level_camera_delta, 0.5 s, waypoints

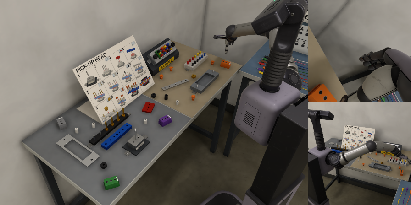R 446 862 1510, 4 99 10, 33 -11 94, 81, tips 13 -10 103, 18 89 104, 3 90 105, -11 90 102. Base. Camera 1833, 0 65 76, 100 0 0

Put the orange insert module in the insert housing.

R502503483489518505500t500500500
